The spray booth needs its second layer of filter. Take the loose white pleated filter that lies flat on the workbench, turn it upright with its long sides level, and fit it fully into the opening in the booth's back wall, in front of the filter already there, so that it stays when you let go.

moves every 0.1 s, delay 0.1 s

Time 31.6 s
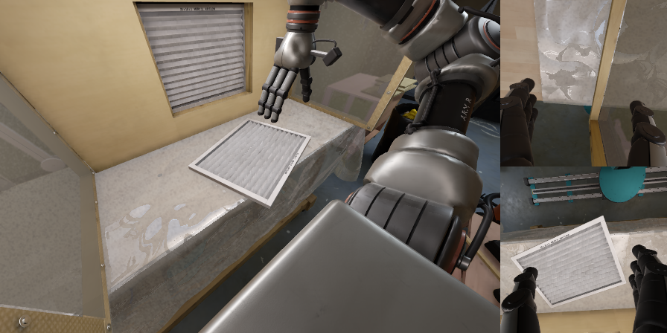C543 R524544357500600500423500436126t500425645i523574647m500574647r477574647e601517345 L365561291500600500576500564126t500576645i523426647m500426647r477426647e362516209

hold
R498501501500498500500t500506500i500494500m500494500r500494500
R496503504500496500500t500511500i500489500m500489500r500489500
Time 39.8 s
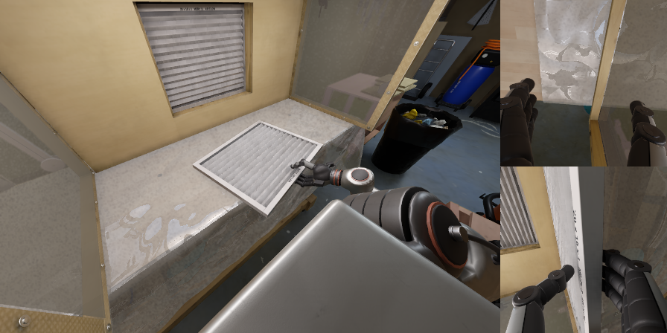C543 R547625375424535554529594480022t500478644i523518646m500518646r477518646e626601268 L365560291500600500576500564126t500576645i523426647m500426647r477426647e362516209

Rt500503500i500496500m500496500r500496500
Ri500499500m500499500r500499500
Rt500511496i500495498m500495498r500495498
Rt500519492i500491496m500491496r500491496
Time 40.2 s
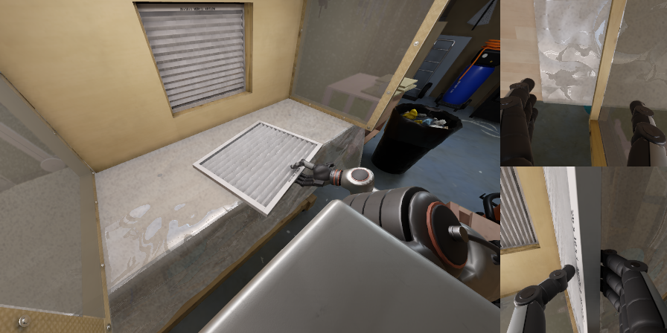C543 R547625375424535554529594480017t500480644i523515646m500515646r477515646e626601268 L365560291500600500576500564126t500576645i523426647m500426647r477426647e362516209

Rt500521490i500489495m500489495r500489495
Rt500521491i500488496m500488496r500488496
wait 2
R500497501
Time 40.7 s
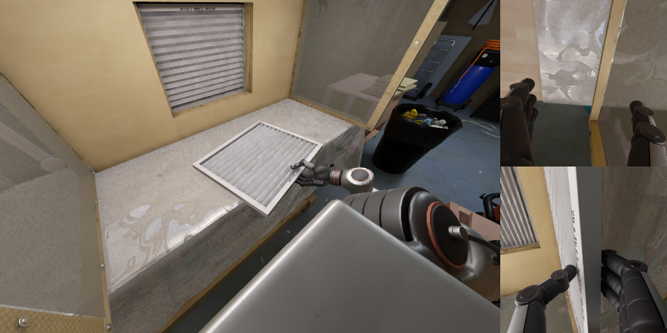C543 R547625375424535554529594480016t500481644i523515646m500515646r477515646e626601268 L365560291500600500576500564126t500576645i523426647m500426647r477426647e362516209

R499493501e507489505
R498487501e509485507
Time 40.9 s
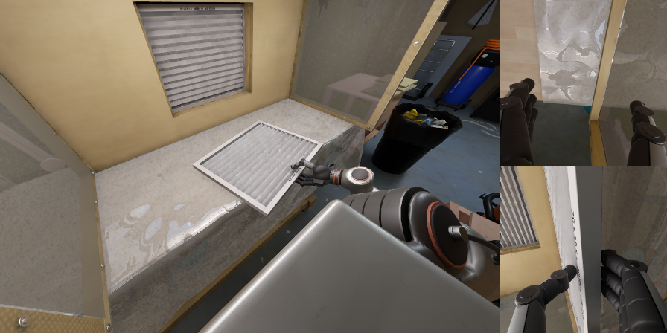C543 R547624376424535554529594480016t500481644i523515646m500515646r477515646e627601268 L365560291500600500576500564126t500576645i523426647m500426647r477426647e362516209

R498481501e509484507
R497472502
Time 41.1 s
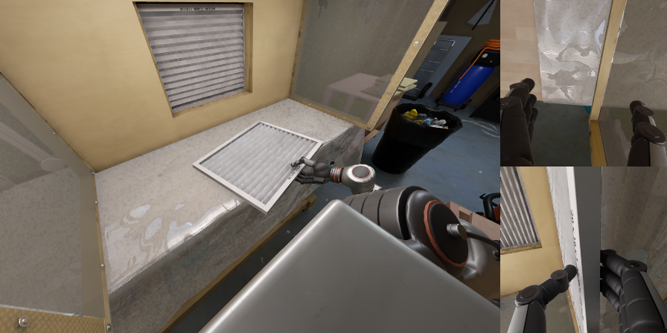C543 R546621376424535554529594480016t500481644i523514646m500514646r477514646e629597270 L365560291500600500576500564126t500576645i523426647m500426647r477426647e362516209

R495464503
R494460503
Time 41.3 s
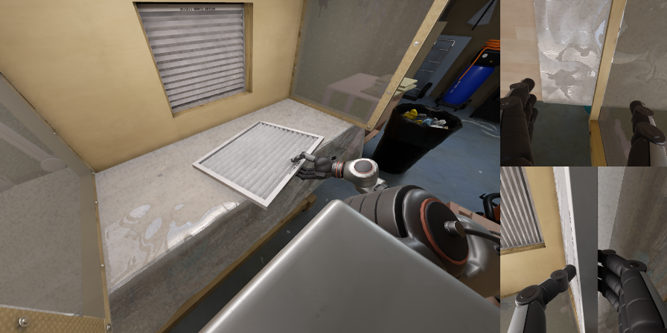C543 R546614376424536554529593479015t500481644i523514646m500514646r477514646e631592272 L365561291500600500576500564126t500576645i523426647m500426647r477426647e362516209

R493457504
R492455504499501500500t500523489i500492497m500492497r500492497
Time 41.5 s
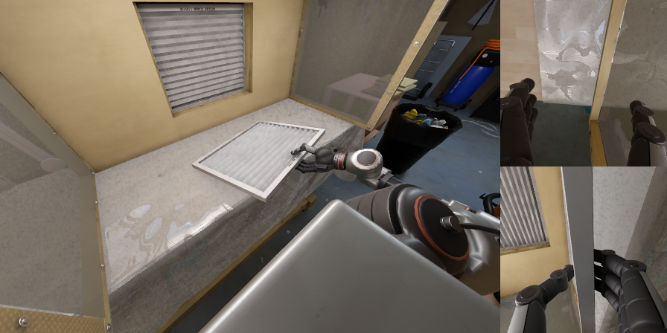C543 R544605377424536554530593479015t500480645i523513645m500512645r477512645e635585275 L365561291500600500576500564126t500576645i523426647m500426647r477426647e362516209

R492455504499503499500
R491455504499504498500e508450518
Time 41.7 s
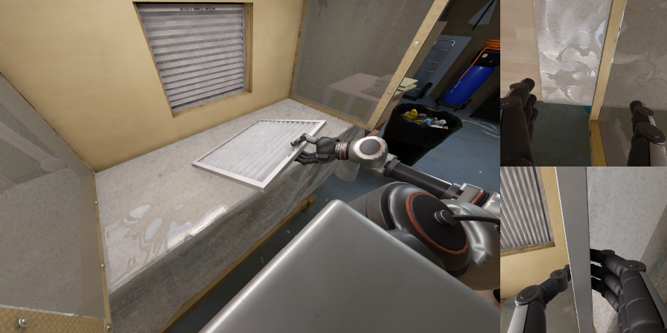C543 R543594378425538554530593477015t500480645i523512645m500512645r477512645e637575280 L365561291500600500576500564126t500576645i523426647m500426647r477426647e362516209

R490455505498503498500m500494498r500494498
R489455506498504498500
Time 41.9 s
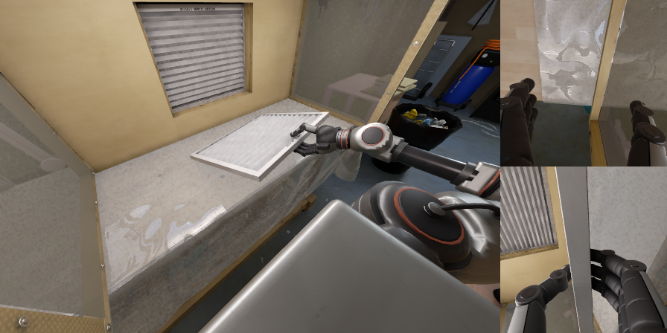C543 R541585379428541556532591475015t500480645i523512645m500512645r477512645e639563284 L365561291500600500576500564126t500576645i523426647m500426647r477426647e362516209

R487455507498504498500
R486456508498504498500
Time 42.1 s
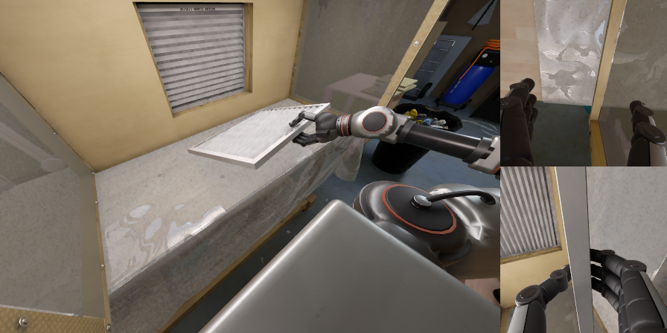C543 R538575380430544557533590472015t500480645i523512645m500512645r477512645e640550289 L365561291500600500576500564126t500576645i523426647m500426647r477426647e362516209

R486456509499504498500e492469520
R485456510499504498500e491477523
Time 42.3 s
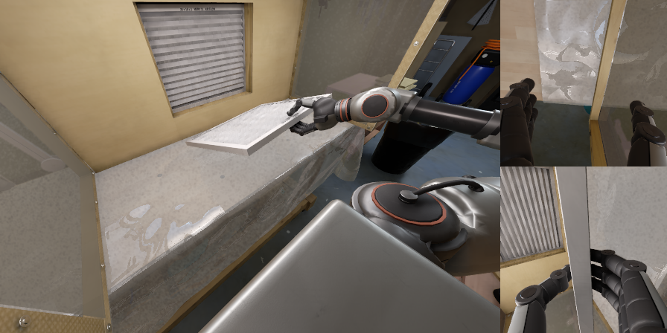C543 R535566382433547558535588469015t500480645i523512645m500512645r477512645e638540293 L365561291500600500576500564126t500576645i523426647m500426647r477426647e362516209

R484457512498505498500
R482459515497505498500
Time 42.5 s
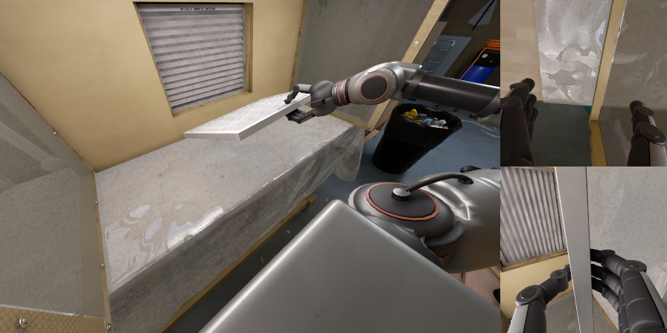C543 R532556385436549559536587466015t500480645i523512645m500512645r477512645e636534299 L365561291500600500576500564126t500576645i523426647m500426647r477426647e362516209

R481462518498505497500
R479466521498505497500
